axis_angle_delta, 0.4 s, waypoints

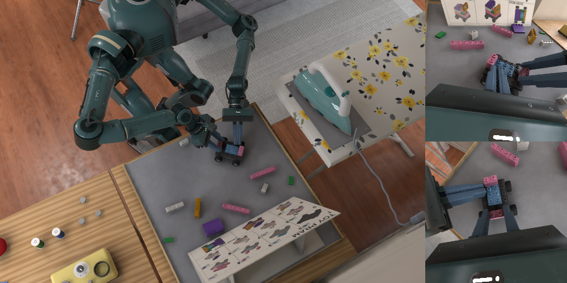R 493 -236 66, 62 18 -77, 27 -96 0, 31. L 544 -191 62, 46 -76 -45, -86 -51 -1, 3. Base. Camera 779 -800 1391, -21 38 -90, 86 51 1

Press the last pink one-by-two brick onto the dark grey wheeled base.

right position: -0.1 0.0 -0.6; rotation: -0.24 0.97 -0.03 0.9; gripper: 0.0
left position: 0.1 0.0 -0.4; rotation: 0.79 0.61 0.11 0.6; gripper: 0.7
base: 0.0 0.0 0.0
